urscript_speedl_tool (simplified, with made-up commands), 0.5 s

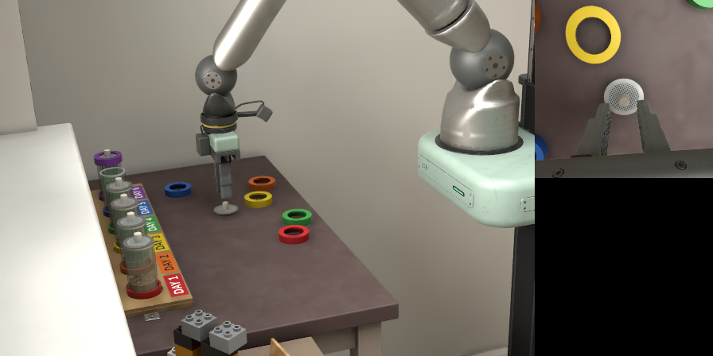R -114 610 1553, 0 100 0, 28 0 -96, 26. Camera 659, -2 36 93, 100 5 0

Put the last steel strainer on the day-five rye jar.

speedl(in_tool([0.000, 0.001, 0.053, 0.00, 0.00, 0.00]), a=5)
rq_move(195)
